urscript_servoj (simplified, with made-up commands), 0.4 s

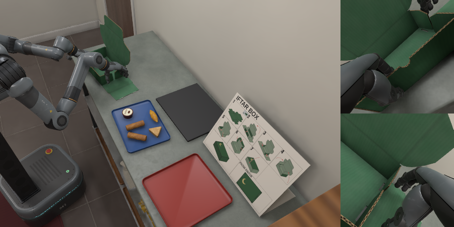R joints 9 20 -13 116 6 -83 28, 568 -234 55, 4 1 -100, 99 -9 4, 80, tips 18 -2 124, 28 93 125, 6 97 125, -17 97 121. L joints 36 31 -59 111 16 -77 58, 532 -17 27, 1 -1 -100, -96 28 -1, 0, tips 16 -39 123, 24 -53 125, 6 -52 124, -13 -49 121. Torso joints 633. Base. Camera -159 -1345 1128, 50 47 -73, 69 -73 0
right: servoj([0.1654, 0.3521, -0.2322, 2.0169, 0.1106, -1.4442, 0.4864])
right: rq_move(42)
right: set_thumb([0.018, -0.002, 0.124])
right: set_index([0.028, 0.093, 0.125])
right: set_middle([0.006, 0.097, 0.125])
right: set_ring([-0.017, 0.097, 0.121])
left: servoj([0.6332, 0.5331, -1.0274, 1.9330, 0.2775, -1.3453, 1.0075])
left: rq_move(255)
left: set_thumb([0.016, -0.039, 0.123])
left: set_index([0.024, -0.053, 0.125])
left: set_middle([0.006, -0.052, 0.124])
left: set_ring([-0.013, -0.049, 0.121])
set_torso([0.633])
set_base([0.000, 0.000, 0.0000])

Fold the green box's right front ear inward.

right: servoj([0.0200, 0.4412, -0.0962, 2.1091, 0.4123, -1.2162, 0.2070])
right: rq_move(121)
right: set_thumb([0.017, 0.012, 0.124])
right: set_index([0.027, 0.082, 0.125])
right: set_middle([0.006, 0.083, 0.125])
right: set_ring([-0.015, 0.081, 0.121])
left: servoj([0.6318, 0.5275, -1.0340, 1.9224, 0.2754, -1.3420, 1.0107])
left: set_thumb([0.022, -0.073, 0.106])
left: set_index([0.022, -0.033, 0.115])
left: set_middle([0.006, -0.046, 0.121])
left: set_ring([-0.012, -0.042, 0.117])
